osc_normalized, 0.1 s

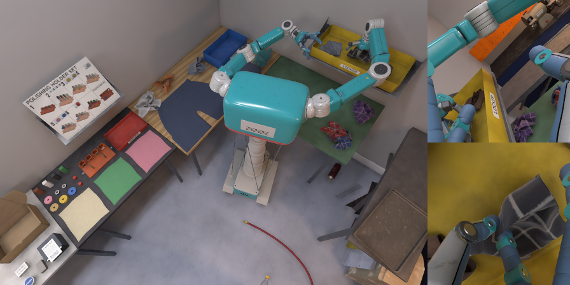R 560 -448 1232, 12 -6 -99, 93 -34 14, 0, tips 0 -8 125, 75 0 122, 0 6 127, -83 0 119. L 419 -173 1343, -53 -85 -1, -85 53 0, 79, tips 0 46 124, 90 0 114, 0 -46 123, -95 0 110. Base. Camera -792 -85 2350, 40 22 -89, 35 -93 -8

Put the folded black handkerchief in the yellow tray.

[-0.003, 0.000, 0.030, 0.001, 0.006, -0.001, 1.00, 0.000, 0.000, 0.000, 0.000, 0.000, 0.000, 0.000, 0.000, 0.000, 0.000, 0.000, 0.000, 0.000, 0.000, 0.000, 0.000, 0.000, 0.000, -0.26, 0.000, 0.000, 0.000, 0.000, 0.000, 0.000, 0.000, 0.000, 0.000, 0.000, 0.000, 0.000, 0.000, 0.000, 0.000]
